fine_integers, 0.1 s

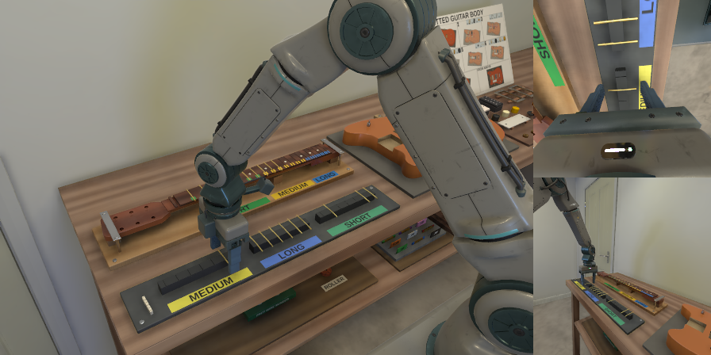R 490 202 22, 1 0 -100, -100 0 -1, 65. Base. Camera -46 468 650, 67 -45 -59, -54 -84 3
49041,20212,2204,-22172,22091,-78,6523,0,0,0

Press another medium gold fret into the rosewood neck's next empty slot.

49042,20227,2190,-22172,22086,-77,2523,-2,0,-2
